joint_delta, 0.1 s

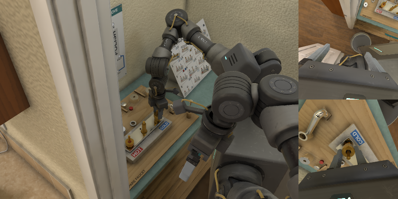R joints 104 46 -121 132 -68 -6 -45, 390 -304 98, 0 0 -100, -61 80 0, 37. L joints 14 143 67 131 -70 78 160, 196 244 554, 21 2 -98, -36 -93 -10, 110. Torso joints 754. Base. Camera 217 658 1129, 16 -70 -69, -98 -21 0

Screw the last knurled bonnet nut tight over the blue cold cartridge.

R494500499497502494497491 L500500500500500500501500 B500500500
